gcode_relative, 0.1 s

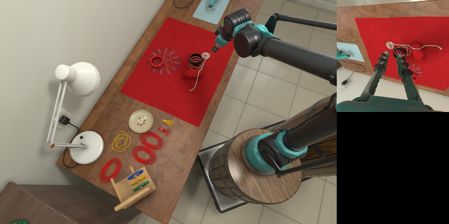R 240 -594 186, -4 -35 -94, 83 50 -23, 24. Camera 660 -45 967, -9 -36 -93, -94 33 -3

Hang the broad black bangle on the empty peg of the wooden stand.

G91 G1 X5.7 Y-6.1 Z-8.0 A-0.7 B-3.0 C-2.7 S24.1
